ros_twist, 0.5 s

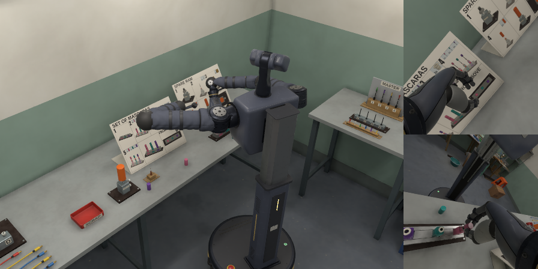R 486 -15 125, -2 1 -100, -98 19 2, 9, tips 15 35 124, 24 59 125, 5 59 125, -10 43 56, -22 41 51. L 468 280 170, 0 -1 -100, -100 0 0, 31, tips 15 -24 125, 24 -70 125, 7 -70 125, -10 -41 66, -22 -39 60. Base. Camera -1287 996 1494, 72 -36 -59, -45 -89 0

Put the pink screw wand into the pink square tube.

right_twist: {linear: {x: -0.001, y: 0.000, z: -0.043}, angular: {x: 0.00, y: 0.00, z: -0.07}}
right_gripper: {position: 0.000}
right_thumb: {thumb_x: 0.000, thumb_y: 0.000, thumb_z: 0.000}
right_index: {index_x: 0.000, index_y: 0.000, index_z: 0.000}
right_middle: {middle_x: 0.000, middle_y: 0.000, middle_z: 0.000}
right_ring: {ring_x: 0.000, ring_y: 0.000, ring_z: 0.000}
right_little: {little_x: 0.000, little_y: 0.000, little_z: 0.000}
left_twist: {linear: {x: 0.000, y: 0.000, z: 0.000}, angular: {x: 0.00, y: 0.00, z: 0.00}}
left_gripper: {position: 0.031}
left_thumb: {thumb_x: 0.000, thumb_y: 0.000, thumb_z: 0.000}
left_index: {index_x: 0.000, index_y: 0.000, index_z: 0.000}
left_middle: {middle_x: 0.000, middle_y: 0.000, middle_z: 0.000}
left_ring: {ring_x: 0.000, ring_y: 0.000, ring_z: 0.000}
left_little: {little_x: 0.000, little_y: 0.000, little_z: 0.000}
cmd_vel: {linear: {x: 0.000, y: 0.000}, angular: {z: 0.000}}
